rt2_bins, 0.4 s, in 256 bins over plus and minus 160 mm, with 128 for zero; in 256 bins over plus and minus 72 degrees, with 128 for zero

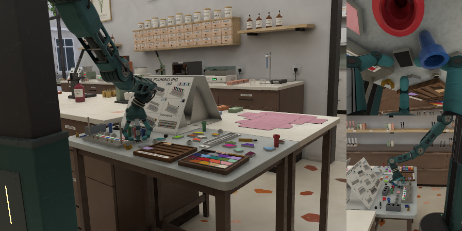R 487 67 11, -25 -19 -95, 15 -98 16, 43, tips 0 -30 137, 26 15 136, -26 15 136. Base. Camera -617 -717 362, 86 47 -18, 47 -88 -5

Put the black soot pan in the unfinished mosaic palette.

0 128 128 125 128 128 128 200 128 133 128 125 126 128 133 126 128 128 128 128
